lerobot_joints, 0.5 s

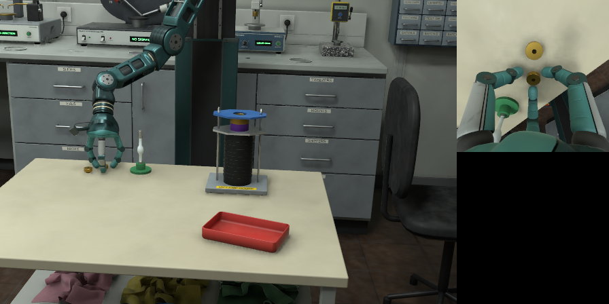R joints 52 27 44 40 -51 108, 410 -337 15, 0 0 -100, -100 2 0, 38, tips 0 -28 153, 23 13 152, -23 14 152. Torso joints 726. Base. Camera 2146 -159 602, -95 11 -30, 10 99 3
{"j1.pos": 52.3, "j2.pos": 27.1, "j3.pos": 44.2, "j4.pos": 40.2, "j5.pos": -51.1, "j6.pos": 108.3, "grip.pos": 26, "thumb_x.pos": 0.0, "thumb_y.pos": -28.1, "thumb_z.pos": 152.5, "index_x.pos": 23.1, "index_y.pos": 13.3, "index_z.pos": 152.3, "middle_x.pos": -23.4, "middle_y.pos": 13.5, "middle_z.pos": 152.2, "t1.pos": 726.1, "forward.pos": 0.0, "left.pos": 0.0, "turn_left.pos": 0.0}

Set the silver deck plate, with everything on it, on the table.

{"j1.pos": 50.5, "j2.pos": 21.9, "j3.pos": 63.3, "j4.pos": 34.8, "j5.pos": -62.5, "j6.pos": 117.8, "grip.pos": 54, "thumb_x.pos": 0.0, "thumb_y.pos": -49.9, "thumb_z.pos": 152.4, "index_x.pos": 42.5, "index_y.pos": 24.6, "index_z.pos": 152.4, "middle_x.pos": -42.6, "middle_y.pos": 24.9, "middle_z.pos": 152.3, "t1.pos": 726.1, "forward.pos": 0.0, "left.pos": 0.0, "turn_left.pos": 0.0}
